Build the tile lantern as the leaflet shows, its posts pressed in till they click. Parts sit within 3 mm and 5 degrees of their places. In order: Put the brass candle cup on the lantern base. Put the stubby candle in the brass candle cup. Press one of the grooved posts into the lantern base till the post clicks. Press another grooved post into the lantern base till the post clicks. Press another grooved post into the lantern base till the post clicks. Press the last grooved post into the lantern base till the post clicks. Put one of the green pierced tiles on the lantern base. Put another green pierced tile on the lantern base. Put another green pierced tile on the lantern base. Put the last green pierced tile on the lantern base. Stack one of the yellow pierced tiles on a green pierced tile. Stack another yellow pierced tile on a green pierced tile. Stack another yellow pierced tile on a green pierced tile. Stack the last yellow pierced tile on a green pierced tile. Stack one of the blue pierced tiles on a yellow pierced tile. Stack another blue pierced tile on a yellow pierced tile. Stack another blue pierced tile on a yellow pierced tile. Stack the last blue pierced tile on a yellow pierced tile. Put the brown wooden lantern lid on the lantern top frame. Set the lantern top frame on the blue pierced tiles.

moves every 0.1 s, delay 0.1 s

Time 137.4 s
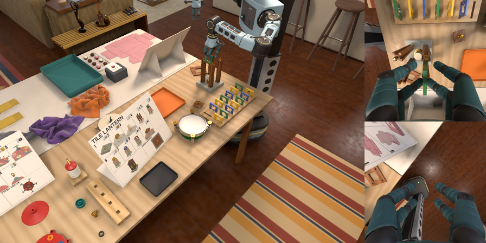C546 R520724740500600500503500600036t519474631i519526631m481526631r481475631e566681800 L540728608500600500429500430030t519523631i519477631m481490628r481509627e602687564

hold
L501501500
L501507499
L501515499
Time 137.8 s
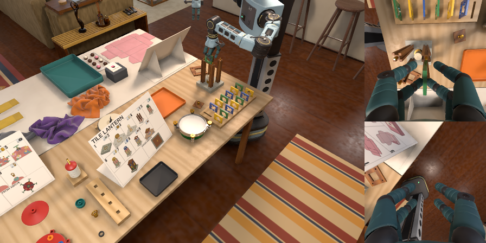C546 R520724740500600500503500600036t519474631i519526631m481526631r481475631e566681800 L540728608500600500429500430030t519523631i519477631m481490628r481509627e602687564

L501525499
L500532499
L500538499
L501541499e502510500
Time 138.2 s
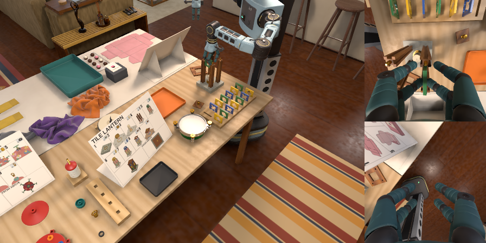C546 R520724740500600500503500600036t519474631i519526631m481526631r481475631e566681800 L540737607500600500429500430030t519523631i519477631m481490628r481509627e602689564

L502542500
L502540500
L502532500
L502523500
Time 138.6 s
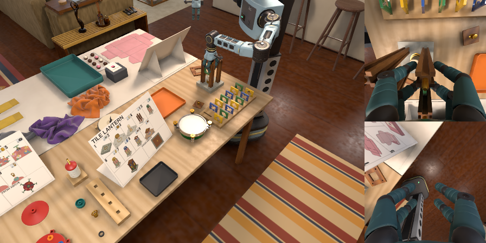C546 R520724740500600500503500600036t519474631i519526631m481526631r481475631e566681800 L539752607500600500429501430030t519523631i519477631m481490628r481509627e603693564

hold
L501505500
hold
hold
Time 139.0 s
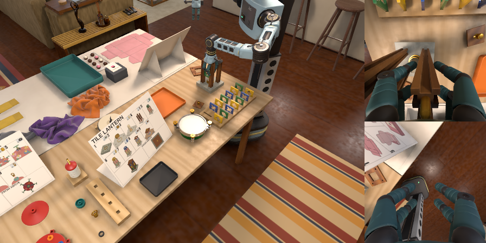C546 R520724740500600500503500600036t519474631i519526631m481526631r481475631e566681800 L539756607500600500429500430030t519523631i519477631m481490628r481509627e603695564

hold
Lm500512494r500488494
Lm500504498r500496498
Lt500501500i500499500m500499500r500501500
L501497499m500498500r500502500
L501489499i500501500
L501478500i500501500
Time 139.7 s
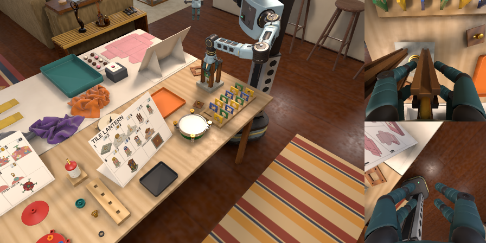C546 R520724740500600500503500600036t519474631i519526631m481526631r481475631e566681800 L539756607500600500429500430032t519524631i519476631m481488628r481511628e603695564

L501460500m500498500r500502500
L502446499i500499500m500492502r500508502
L504438491t500499500i500499500m500491503r500510503
L507440481m500491503r500509503
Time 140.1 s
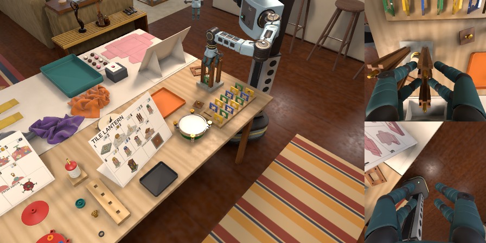C546 R520724740500600500503500600036t519474631i519526631m481526631r481475631e566681800 L540742607499600500429500430031t519524631i519477631m481485629r481515628e603692564

L512458460r500506502
L517479441500499499500r500504501
L520498428m500498500
L522509425
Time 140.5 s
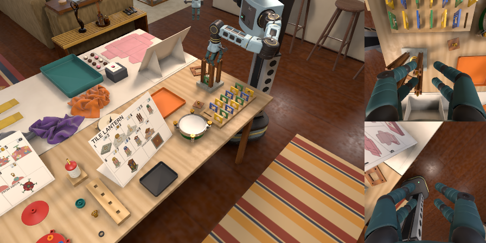C546 R520724740500600499503501600036t519474631i519526631m481526631r481475631e566681800 L544729593500600501429500430031t519523631i519476631m481478631r481522631e610687561

L521521428499499500500m500499500
L520531432
L519539436
L518543437499499500500
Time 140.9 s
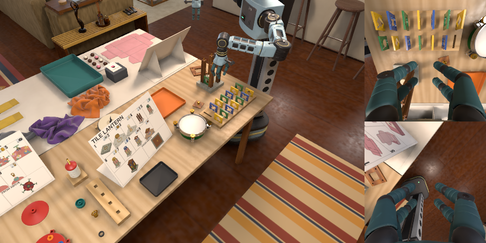C546 R520724740500600499503501600036t519474631i519526631m481526631r481475631e566681800 L551736568500600501430501429031t519523631i519476631m481477631r481523631e625687558

L518545438
L518546439
L517543442
L516540447498499501500
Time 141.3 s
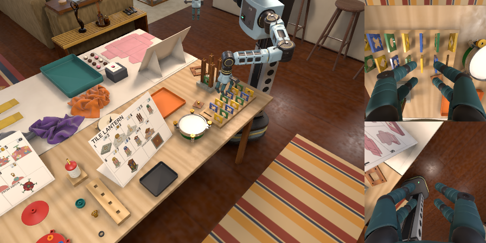C546 R520724740500600500503500600036t519474631i519526631m481526631r481475631e566681800 L557752547500600501430501428031t519523631i519476631m481477631r481523631e632688558

L513534456
L510528466e494503500
L507522479499499500500
L504516490
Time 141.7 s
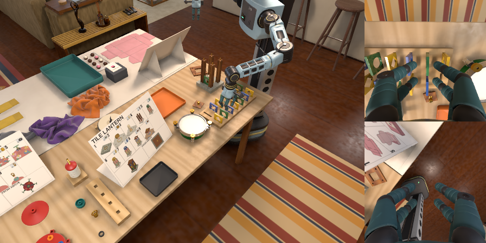C546 R520724740500600500503500600036t519474631i519526631m481526631r481475631e566681800 L561764532500600501431500428031t519523631i519476631m481477631r481523631e632690558

L502512497499500500500
L501509500
L500506501
L501504501
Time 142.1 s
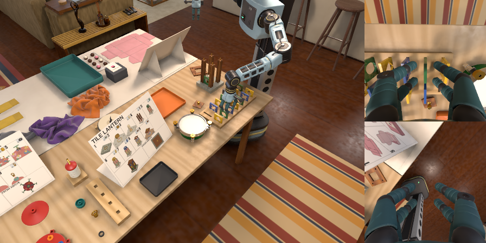C546 R520724740500600500503500600036t519474631i519526631m481526631r481475631e566681800 L562768530500600500431500428031t519523631i519476631m481477631r481523631e630691558

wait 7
L500499501
hold
hold
hold
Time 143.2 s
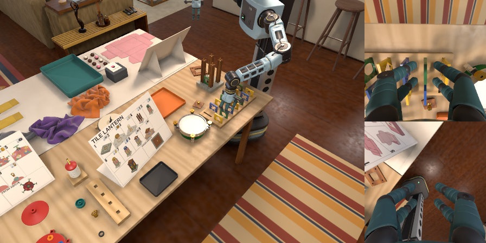C546 R520724740500600500503500600036t519474631i519526631m481526631r481475631e566681800 L562769530500600500431500428031t519523631i519476631m481477631r481523631e630691558

L499508502
L499517503
L499522503
L500520502
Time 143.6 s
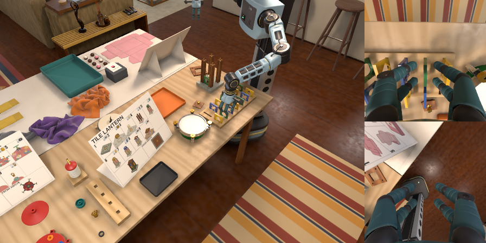C546 R520724740500600500503500600036t519474631i519526631m481526631r481475631e566681800 L561772531500600500431500428031t519523631i519476631m481477631r481523631e629692558

L500512501
hold
hold
hold
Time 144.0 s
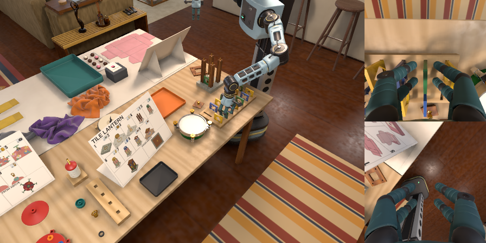C546 R520724740500600500503500600036t519474631i519526631m481526631r481475631e566681800 L561777531500600500431500428031t519523631i519476631m481477631r481523631e627694558

Lm500508500r500492500
Lm500517495r500483495
L501500500m500518494r500482494
Lm500517493r500483493
Lm500517491r500484491
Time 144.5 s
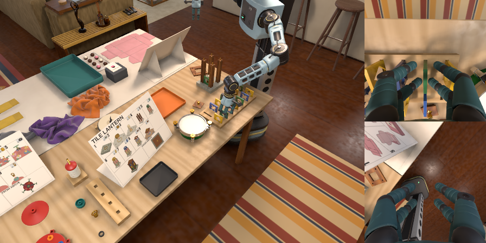C546 R520724740500600500503500600036t519474631i519526631m481526631r481475631e566681800 L561777531500600500431500428031t519523631i519476631m481489628r481511628e627694558

Lr500484491
hold
hold
hold
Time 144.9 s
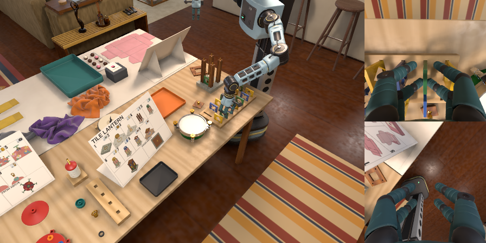C546 R520724740500600500503500600036t519474631i519526631m481526631r481475631e566681800 L561777531500600500431500428031t519523631i519476631m481491627r481509627e627694558

L501494501
L501489501
L501485501
L501483501
L501473501
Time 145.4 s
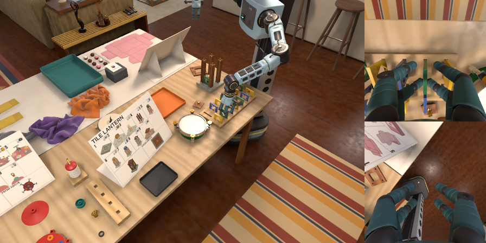C546 R520724740500600500503500600036t519474631i519526631m481526631r481475631e566681800 L561774531500600500431500428031t519523631i519476631m481491627r481509627e628693558

L500462503
L499449516
L499443532
L498444549500501500500
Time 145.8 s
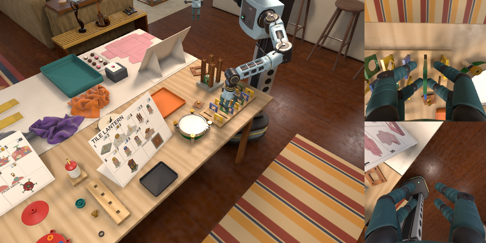C546 R520724740500600500503500600036t519474631i519526631m481526631r481475631e566681800 L561763532500600500431499428031t519523631i519476631m481491627r481509627e631690558

L497448560
L496452567
L496453569501501499500
L496454569
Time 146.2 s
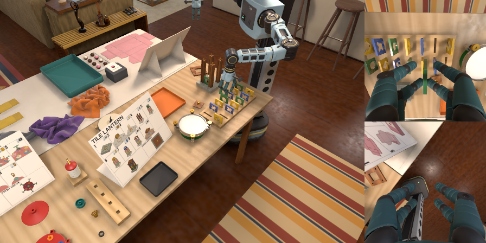C546 R520724740500600500503500600036t519474631i519526631m481526631r481475631e565681800 L559744551499600499431498428031t519523631i519476631m481491627r481509627e636686558

L496454569
Re500500499 L496455570502501499500e474494500
L496458571
L496466574
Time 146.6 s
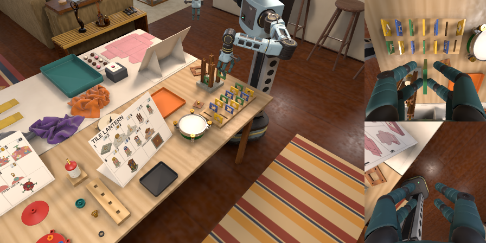C546 R520724740500600500503500600036t519474631i519526631m481526631r481475631e565681800 L557728574499600499430499429031t519523631i519476631m481491627r481509627e631685558

L496476577501501499500
L496485577
L496492573501501500500e450495514
L497496563e455495515
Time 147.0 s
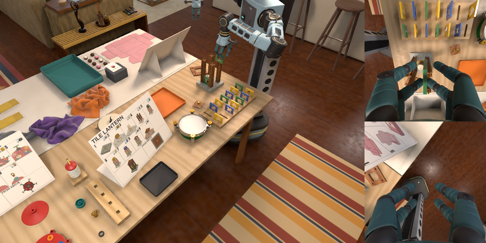C546 R520724740500600500503500600036t519474631i519526631m481526631r481475631e565681800 L555719600500600499429499429031t519523631i519476631m481491627r481509627e616683559

L497498551501501500500
L499502534
L500507519
L501509507
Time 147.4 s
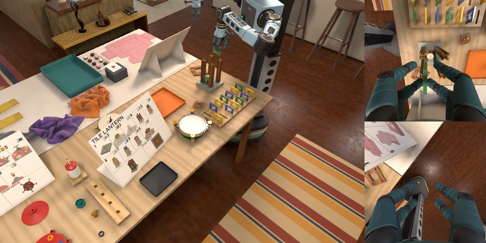C546 R519724740500600500503500600036t519474631i519526631m481526631r481475631e565681800 L553718619500600499429499430031t519523631i519476631m481491627r481509627e602682564

L502508502
L502506500
L501504500
hold
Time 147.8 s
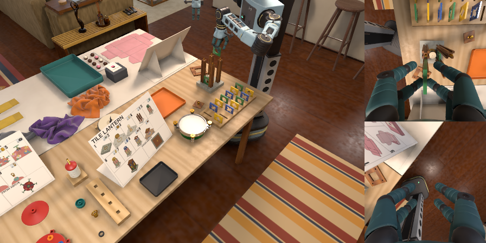C546 R520724740500600500503500600036t519474631i519526631m481526631r481475631e566681800 L553721621500600500429500430031t519523631i519476631m481491627r481509627e602683564

L501501500
hold
hold
hold
hold
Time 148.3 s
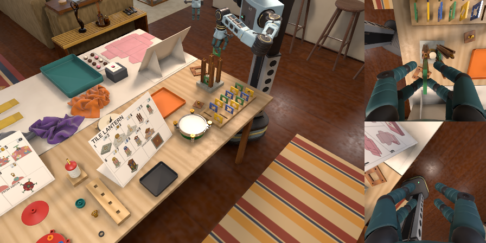C546 R520724740500600500503500600036t519474631i519526631m481526631r481475631e566681800 L553722621500600500429500430031t519523631i519476631m481491627r481509627e602683564

hold
hold
L501500499
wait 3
L501504500
L501509501501499500500
L501512501
L501512500
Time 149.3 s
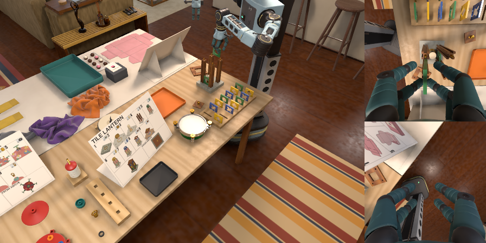C546 R520724740500600500503500600036t519474631i519526631m481526631r481475631e566681800 L553723621500600500429500430031t519523631i519476631m481491627r481509627e602684564

L501510500
L501508500
L501505500
L501502500
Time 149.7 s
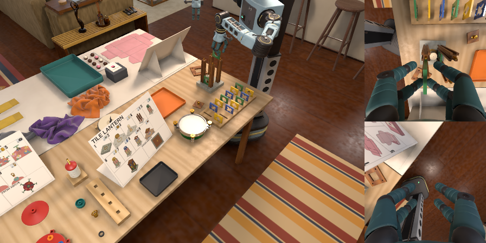C546 R520724740500600500503500600036t519474631i519526631m481526631r481475631e566681800 L553727621500600500429500429031t519523631i519476631m481491627r481509627e602685564

hold
hold
L501507500
L501516500
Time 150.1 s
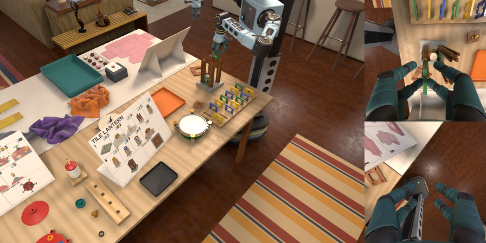C546 R520724740500600500503500600036t519474631i519526631m481526631r481475631e566681800 L553728621500600501429500429031t519523631i519476631m481491627r481509627e603686564

L501526499
L500533499
L501539499
L501542500
